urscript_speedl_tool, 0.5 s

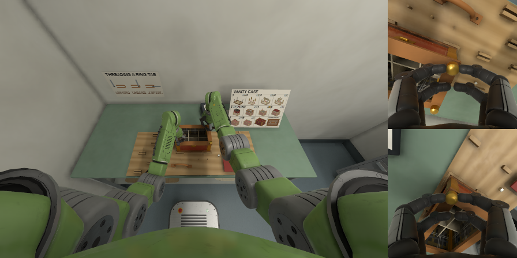R 92 743 514, -5 100 -4, 57 -1 -82, 18, tips 19 -18 129, 18 16 130, -18 11 127, -18 -11 127. L -116 744 404, -2 100 6, -94 0 -33, 18, tips 19 17 129, 18 -17 130, -18 -10 127, -18 10 127. Base. Head 0 56. Camera 875, 0 83 56, 100 0 0

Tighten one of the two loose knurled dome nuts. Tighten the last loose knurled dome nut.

speedl(in_tool([0.017, -0.031, -0.001, 0.14, -0.01, 1.98]), a=5) # right
rq_move(251) # right
set_thumb([0.000, 0.004, 0.000]) # right
set_index([0.000, -0.005, 0.001]) # right
set_middle([0.000, -0.002, 0.003]) # right
set_ring([0.000, 0.002, 0.003]) # right
speedl(in_tool([0.019, -0.031, -0.001, 0.14, 0.00, 2.05]), a=5) # left
rq_move(251) # left
set_thumb([0.000, -0.005, 0.001]) # left
set_index([0.000, 0.004, 0.000]) # left
set_middle([0.000, 0.003, 0.003]) # left
set_ring([0.000, -0.002, 0.003]) # left
set_base([0.000, 0.000, 0.000])
set_head([0.00, 0.00])
